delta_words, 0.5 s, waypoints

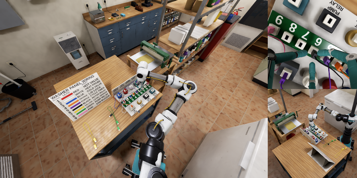R 67 814 560, -2 100 -1, -75 -2 -66, 27, tips 0 -20 200, 17 10 200, -17 10 199. Base. Head -71 56. Camera 901, 0 83 56, 100 0 0

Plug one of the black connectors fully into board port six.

R right 1 up 1 tipaway 0 close 7i494497501m504498501 B500500500 E501500
